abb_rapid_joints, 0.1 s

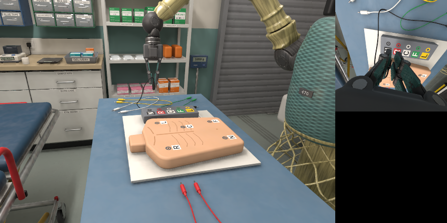R joints 148 17 3 100 -5 -47 -79, 758 -283 186, 4 21 -98, -97 24 1, 11. Torso joints 563. Base. Camera 1009 590 435, -32 -86 -40, -94 33 3
MoveAbsJ [148.5,17.0,3.4,100.4,-5.4,-46.6,-78.6], vmax, fine, tool0;
g_MoveTo 10.6;
Set_torso [562.9];
Set_base [0.0,0.0,0.0];

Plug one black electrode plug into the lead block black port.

MoveAbsJ [144.3,17.6,4.4,99.1,-4.3,-43.9,-80.5], vmax, fine, tool0;
g_MoveTo 0.2;
